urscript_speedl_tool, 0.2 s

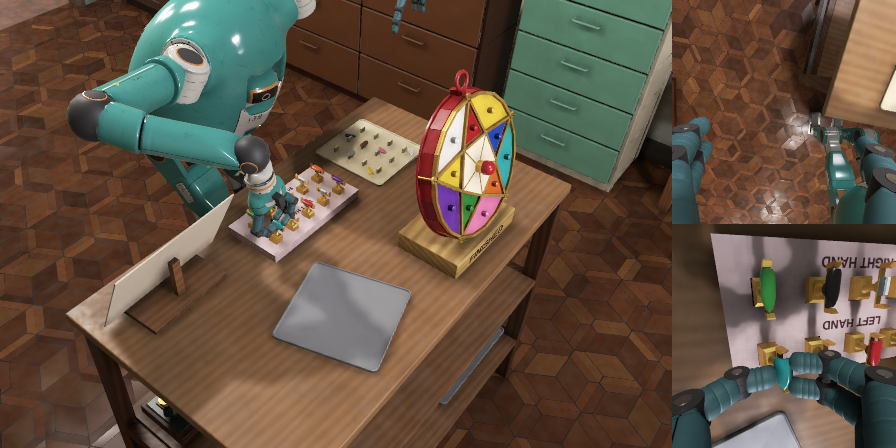R -108 1032 1092, 16 97 20, 60 -26 76, 8, tips 0 -14 130, 12 12 131, -12 11 131. L 210 879 1766, 1 100 -1, -50 0 -87, 126, tips 0 75 145, 12 -74 147, -12 -74 147. Base. Camera 1090, 1 68 73, 100 -2 0

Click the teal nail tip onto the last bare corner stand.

speedl(in_tool([0.002, -0.009, -0.010, 0.00, 0.00, 0.00]), a=5) # right
rq_move(255) # right
set_thumb([0.000, 0.000, 0.000]) # right
set_index([0.000, 0.000, 0.000]) # right
set_middle([0.000, 0.000, 0.000]) # right
speedl(in_tool([0.000, 0.000, 0.000, 0.00, 0.00, 0.00]), a=5) # left
rq_move(0) # left
set_thumb([0.000, 0.000, 0.000]) # left
set_index([0.000, 0.000, 0.000]) # left
set_middle([0.000, 0.000, 0.000]) # left
set_base([0.000, 0.000, 0.00])
